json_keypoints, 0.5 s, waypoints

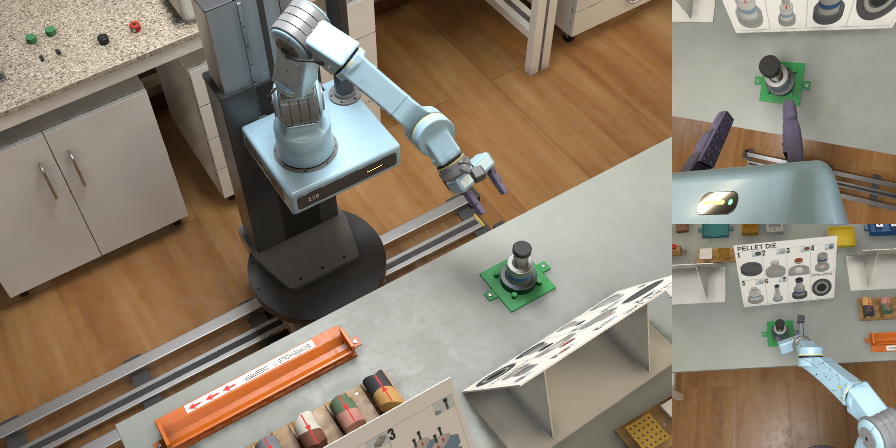R 619 145 211, 68 21 -70, 29 -96 0, 62. Camera 1551 -581 1649, -57 25 -78, 48 87 -8
{"arm": {"points": [536.9, 120.1, 295.0, 606.9, 184.5, 211.2, 630.9, 106.3, 211.0]}}

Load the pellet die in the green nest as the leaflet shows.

{"done": true}
